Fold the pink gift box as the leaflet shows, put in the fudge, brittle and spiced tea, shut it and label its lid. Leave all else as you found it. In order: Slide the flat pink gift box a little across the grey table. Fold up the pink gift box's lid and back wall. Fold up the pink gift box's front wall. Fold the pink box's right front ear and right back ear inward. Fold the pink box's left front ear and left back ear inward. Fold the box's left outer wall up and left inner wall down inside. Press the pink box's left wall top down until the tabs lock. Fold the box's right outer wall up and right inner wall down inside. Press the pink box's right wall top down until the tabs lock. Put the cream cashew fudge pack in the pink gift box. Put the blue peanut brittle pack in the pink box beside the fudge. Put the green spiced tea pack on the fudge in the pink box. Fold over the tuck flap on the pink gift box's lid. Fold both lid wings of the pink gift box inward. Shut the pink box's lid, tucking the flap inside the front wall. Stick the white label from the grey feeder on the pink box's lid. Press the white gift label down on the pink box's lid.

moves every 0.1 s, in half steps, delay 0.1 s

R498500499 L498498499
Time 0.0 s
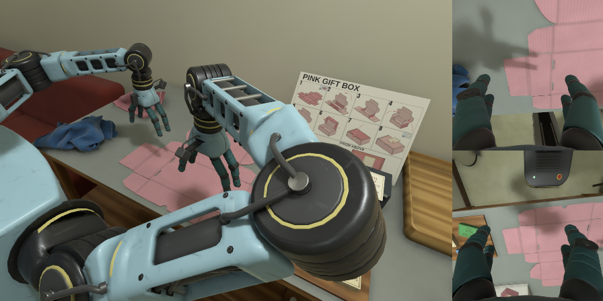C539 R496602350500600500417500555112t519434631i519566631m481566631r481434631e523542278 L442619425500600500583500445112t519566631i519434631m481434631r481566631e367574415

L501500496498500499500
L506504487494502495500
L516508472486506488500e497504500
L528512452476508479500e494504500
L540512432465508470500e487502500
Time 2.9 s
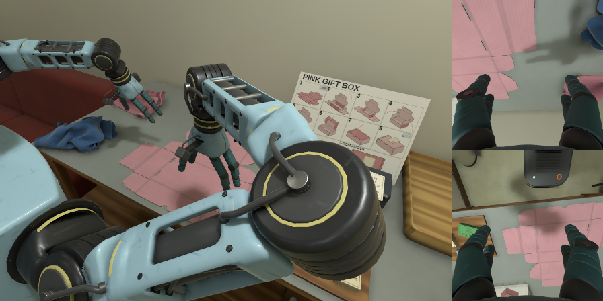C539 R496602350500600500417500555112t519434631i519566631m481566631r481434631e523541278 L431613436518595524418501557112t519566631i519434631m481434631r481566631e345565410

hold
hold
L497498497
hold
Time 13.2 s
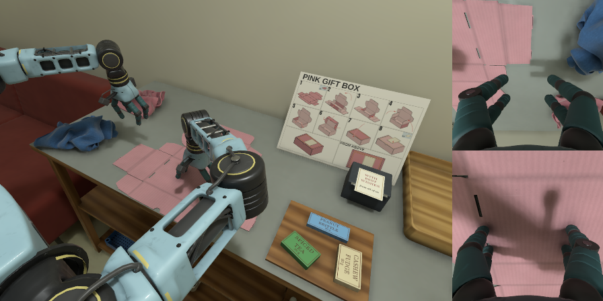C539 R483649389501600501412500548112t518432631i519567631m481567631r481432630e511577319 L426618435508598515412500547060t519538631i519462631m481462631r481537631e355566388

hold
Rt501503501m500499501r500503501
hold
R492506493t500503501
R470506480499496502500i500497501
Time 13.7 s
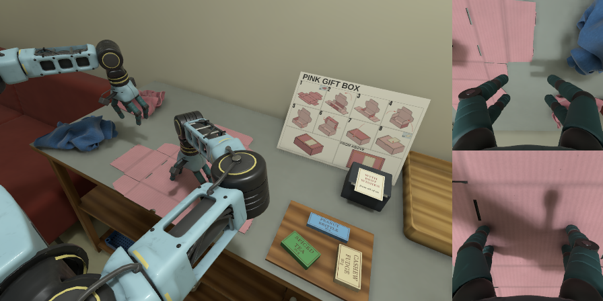C539 R481649388500600501412500548112t519433631i519567631m481567631r481433631e511577319 L426618435508598515412500547060t519538631i519462631m481462631r481537631e355566388

R449506467499494502500m500498500r500503501
R455506469
Rt501503501
hold
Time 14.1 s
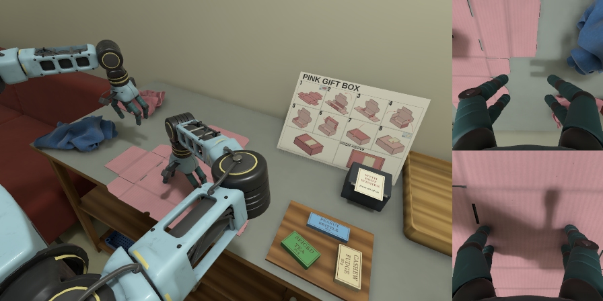C539 R475649384500600501411500546112t518434631i519565631m481566631r481434631e512577319 L426618435508598515412500547060t519538631i519462631m481462631r481537631e355566388

hold
R497492495r500503501 L526508528488474480500
R497478495r500503502 L553516558477448459500
R500466497i500500501 L568524577473430443500
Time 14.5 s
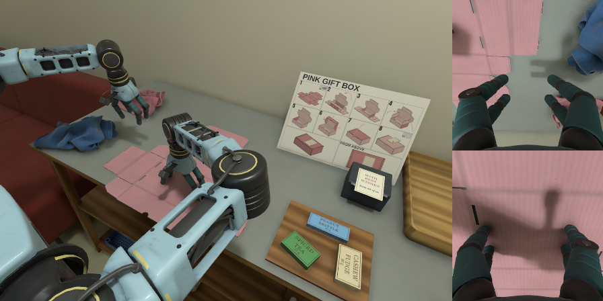C539 R474648384500600500411500546112t519436631i519565631m481565631r481435631e512576319 L429619438514598512408508539060t519538631i519462631m481462631r481537631e359568389

R504462501500492500500t499500500i500499500m500499500r500501500 L571526580478426436500
R520468514500458500500t499503501i500494502m500493502r500506501e495488503 L570526578489424433500
R538480527500418500500t499499499i500500499m500499500r500499499e491500508 L570526578496424431500
R550488537500390500500t500503501i500496501m500495502r500503501e488504508 L571526577505424430500
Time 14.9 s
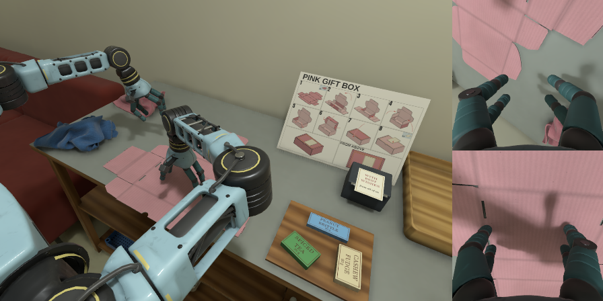C539 R476642386500600500405500531108t518438632i519562632m481562632r481439633e512574319 L443624453545588513412546492060t519538631i519462631m481462631r481538631e365577390

R554492541501382498500t500498499i500502498m500502499r500497498 L569530573512428434500
R557492541501380498500i500502499r500498499 L550548546512452455500
R557492541501380498500m500503499 L528562516508476475500e514538499
R556492540501380498500 L510550501
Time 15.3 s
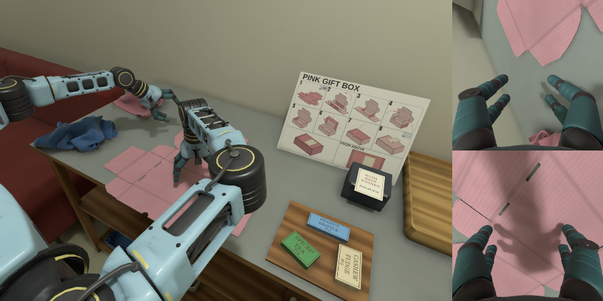C539 R486641393499600500409499458111t518436631i519563631m481563632r481437632e509576321 L455630465563568536441573466060t519538631i519462631m481462631r481538631e366585390

R551496539501386498500
R536520526501422498500
R518542510
R504546501
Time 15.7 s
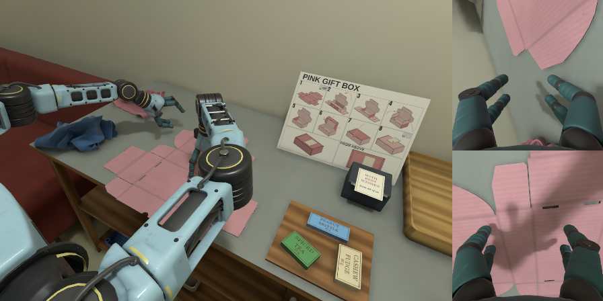C539 R495642400499600499450499414112t518436631i519564631m481564631r481436631e504580324 L455635465564566538443575466060t519538631i519462631m481462631r481538631e366586390

R500536497
R500526497503500500500
R500522497
R501514496
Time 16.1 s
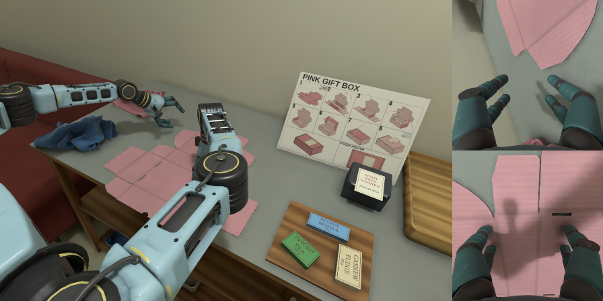C539 R495649400500600500451500413112t518436631i519564631m481564631r481436631e504583324 L455635465564566539443575466060t519538631i519462631m481462631r481538631e366586390

hold
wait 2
Rt500501500
L503500497
R500510497i500499500
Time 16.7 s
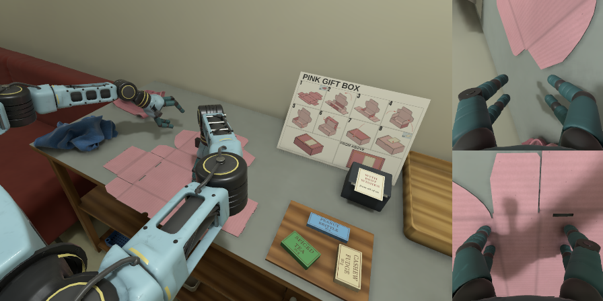C539 R495649400500600500451500413112t518435631i519564631m481564631r481436631e504583324 L455635465564566539443575466060t519538631i519462631m481462631r481538631e366587390

Rt500501501 L503498497
L503498497
hold
Rm500499500
Rt501502501
R500512497 L503510497
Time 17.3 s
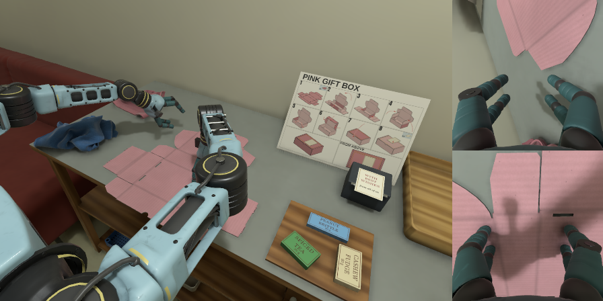C539 R495649400500600500451500413112t519435631i519564631m481564631r481436631e504583324 L456635464564566539443575466060t519538631i519462631m481462631r481538631e367587390

R500514497i500499501 L505526494
R501516496 L509538492
Rt500502500 L508536494
L511526493
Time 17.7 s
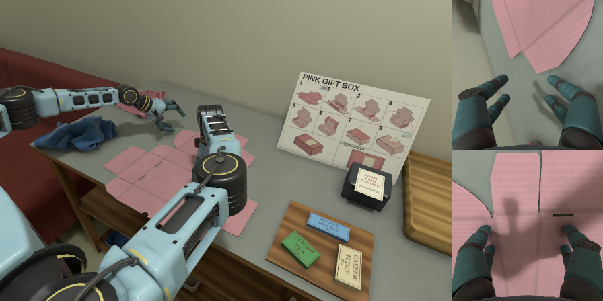C539 R495649400500600500451500413112t519435631i519565631m481564631r481436631e504583324 L457641464564566538443575466060t519538631i519462631m481462631r481538631e368589389

L515512492
Ri500498501 L522504487
Rt500503501r500501500 L523500485
L520498488
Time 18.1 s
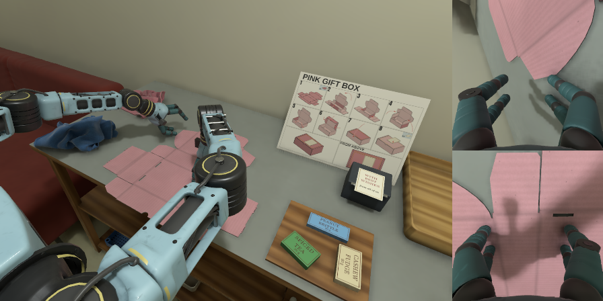C539 R495649400500600500451500413112t519435631i519565631m481564631r481435631e504583324 L459642462564566539443575466060t518539631i519462631m481462631r481538631e370590389

Lt501499500
L513496490
L511492491
Rt499502501i500497501 L511482491t502498500
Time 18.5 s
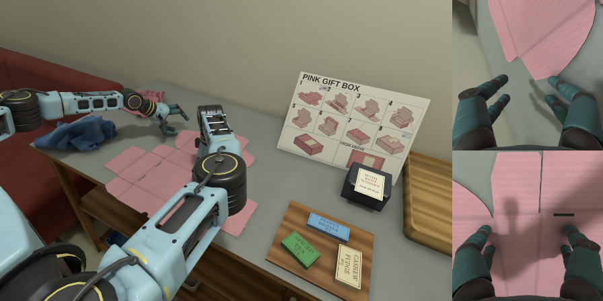C539 R495649400500600500451500413112t519436631i519565631m481565631r481436631e504583324 L460642462564566539442575467062t517540631i519462631m481462631r481538631e370589389

Rt499502501m500498501 L511474491t502497500
L502474494
Ri500496501r500501501 L489486504t503496500
L479500509
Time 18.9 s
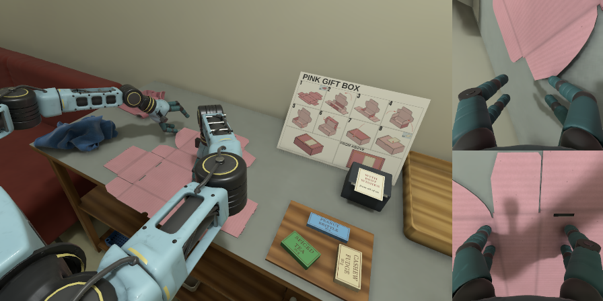C539 R495649400500600500451500413112t519436631i519565631m481565631r481436631e504583324 L460638462564566539443575467060t518538631i519462631m481462631r481538631e369588389

Rm500498501 L477514512t501499500
L486520507
L496524502500500500500t499501500
Ri500496502 L505518497t499501500
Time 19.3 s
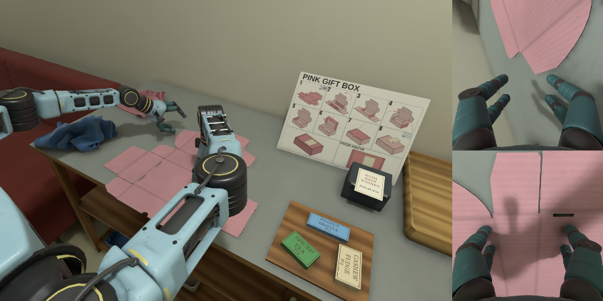C539 R495649400500600500451500413112t518436631i519564631m481564631r481436631e504583324 L457641463564566539443575466059t519537631i519462631m481462631r481538631e368590389

Rm500498502 L513510490e511498502
Rm500497502 L520502486
L524500484
Rm500497501 L520498486
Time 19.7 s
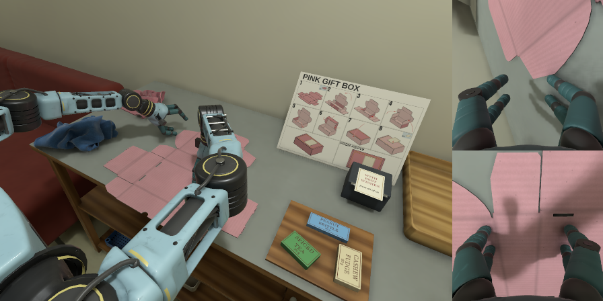C539 R495649400500600500451500413112t519436631i519564631m481564632r481436631e504583324 L459642462564566539443575466060t518538631i519462631m481462631r481538631e369589389

Rt500503502
R498516499 L512498492
Rr500502501 L512492495
Rt499503501 L512484495
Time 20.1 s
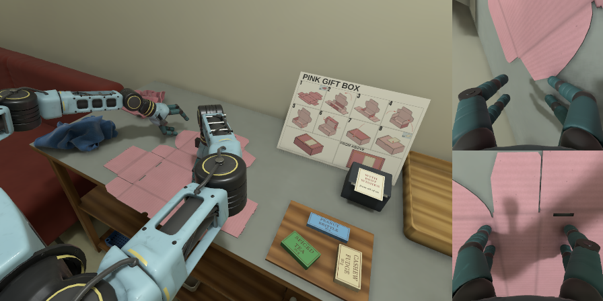C539 R495649400500600500451500413112t519436632i519565631m481565631r481436631e504583324 L460642462564566539442575467061t517540631i519462631m481462631r481538631e370589389

Rt499501501r500502501 L514474493
Rt500504501i500492502m500492502r500507502 L516464490t502496500
Rt500506502i500489503m500489503r500511503 L522458487
Ri500487504m500488504r500512503 L530456484t503495500
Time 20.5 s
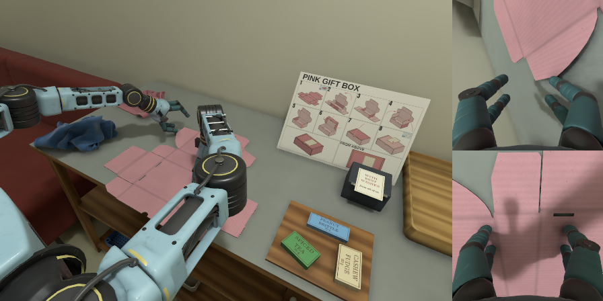C539 R495649400500600500451500413111t519436632i519564631m481564631r481437632e504583324 L461636461564567539442575467062t517540631i519462631m481462631r481538631e370586390

Ri500488503m500489503 L538460477t503495501
Ri500490503m500490503r500509502 L545466475t503496501
Rt499505501m500491502r500508502 L549476474t503498501
Rt499504501i500492502m500493502r500507502 L526484488t501489500i500512500m500512500r500488500
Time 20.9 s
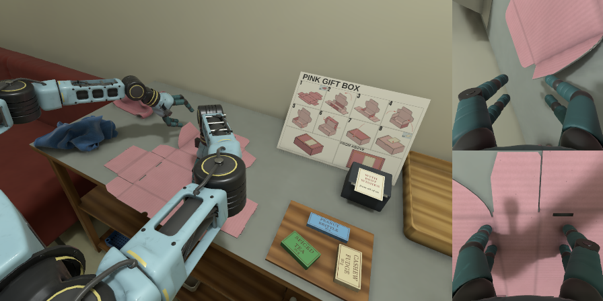C539 R495649400500600500451500413110t519437632i519563632m481563632r481438632e504583324 L467629457564567539442575467055t519534631i519462631m481462631r481538631e373582390

Ri500493502r500506502 L484492513t500488500e490494502
Rt500503501i500494502m500494502r500504502e497498500 L452500525506508502500t499489500i500512500m500512500r500488500
Rt500502500i500496501m500496501r500503501 L449512522513524509500i500505500m500505500r500495500
Ri500497501m500497501r500502500 L464522508522540514500t499498500i500505500m500505500r500495500
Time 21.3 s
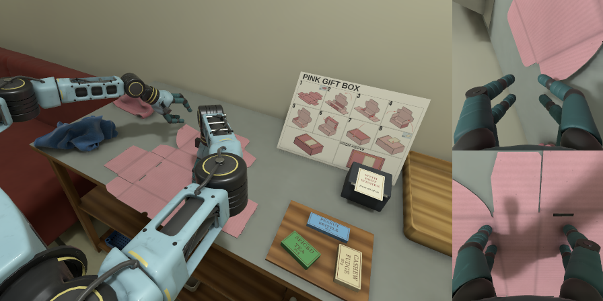C539 R495649400500600501451500413111t519437632i519563631m481564631r481438632e504582324 L463628460565566537439575472032t519522631i519474631m481474631r481526631e369582390

Rt499501500r500501500 L479528500527552518500t500498500i500502500m500502500r500498500
Ri500497501m500497501 L484532494530556520500t500495498i500507498m500507498r500493498
Ri500498501m500498501r500500501 L487532491533558523500t500500499i500503500m500503500r500497500
L498534487528550519500t500501500
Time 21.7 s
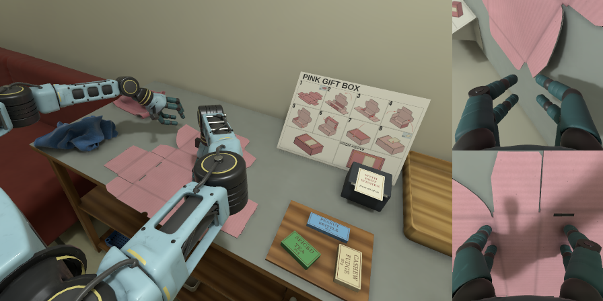C539 R495649400500600501451500413112t519436631i519564631m481564631r481438632e504582324 L459634459568569527427568509023t519518630i519479630m481479630r481521630e369588389

Rr500499500 L517536483518534513500
Ri500498501 L532540478508516507500
Rm500498501 L542540475
Rt500500501 L537532479
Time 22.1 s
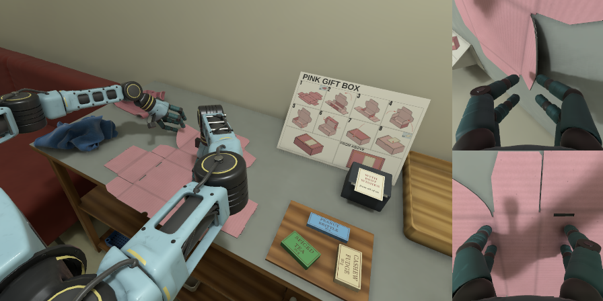C539 R495649400500600501451501413112t519437631i519565631m481565631r481438632e504582324 L463641455567570522426563525026t519521631i519479631m481479631r481521631e373591389

Ri500498501 L523518488
hold
Rt500501500i500497501m500497501r500501500
Rt500504500i500494502m500494502r500504501
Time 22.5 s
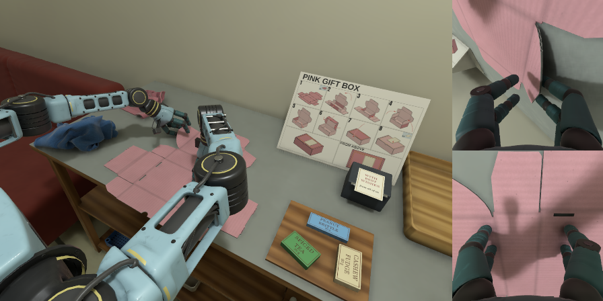C539 R495649400500600501451501413112t519436632i519565631m481565631r481438632e504582324 L466643454567570523426563525026t519521631i519479631m481479631r481521631e375592388

Rt500504501i500493502m500493502r500505502
Ri500494502m500494502r500504502 L501500498
R500514497t500502501i500496502m500496502r500502501
R500500497t500501500i500497501m500497501r500501500
R495488493t500503501i500494502m500494502r500504501
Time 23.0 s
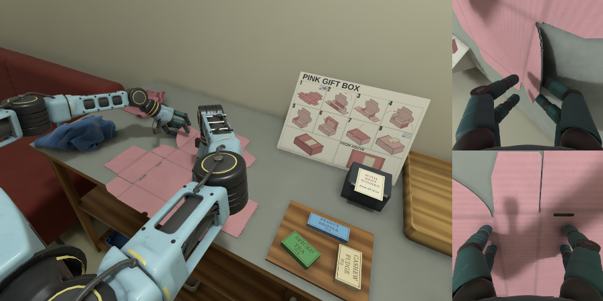C539 R495649400500600500451500413111t519437631i519564631m481564631r481438632e504582324 L466643454567570522426563525026t519521631i519479631m481479631r481521631e375592388

R472484474t500507502i500488503m500488503r500510502
R447484452t500511502i500482503m500482503r500517503 L498498496t500495500i500505500m500505500r500495500
R428488433500502500500t500510502i500483502m500484502r500517502 L498504496497500500500
R424492429t500498498i500504497m500504497r500497497 L503512497494498500500t500495500i500505500m500505500r500495500
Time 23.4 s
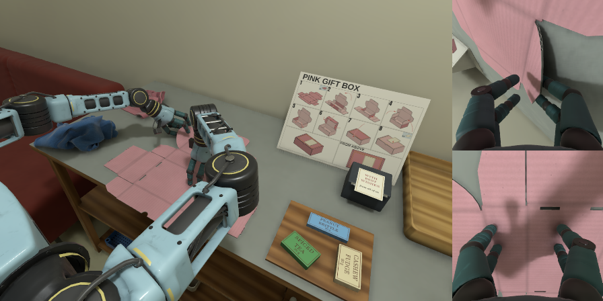C539 R487646393500600501451501413085t519447634i519548634m481548635r481452634e510579320 L466644454567571522426563525019t519517631i519482631m481482631r481519631e375592388

R430498435t500497498i500506497m500507497r500494497e519490487 L504514498t500495500i500505500m500505500r500495500
R440504444t500497498i500507497m500506497e512490489 Lt500495500i500505500m500505500r500495500
R459518462t500502499 Lt500495500i500505500m500505500r500495500
R480528480t500502500i500496500m500496500r500505500 Lt500495500i500505500m500505500r500495500
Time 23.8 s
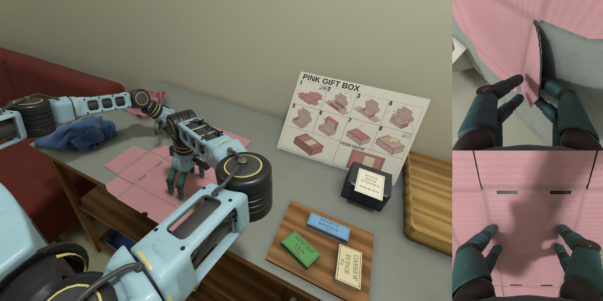C539 R476647384500600501450501413093t519445632i519554631m481554632r481447632e513578318 L467646454567571521426563523008t519512631i519487631m481487631r481513631e378594387

R495522493t500501500i500500499m500500499r500499500 Lt500495500i500505500m500505500r500495500
Rt500503501i500493501m500494501r500506501 Lt500499500i500505500m500505500r500495500
R501498498501500498500t500508501i500487501m500488501r500512501 Li500505500m500505500r500495500
Rt500512501i500483501m500483501r500517501 Lt500497499i500502499m500502499r500498499
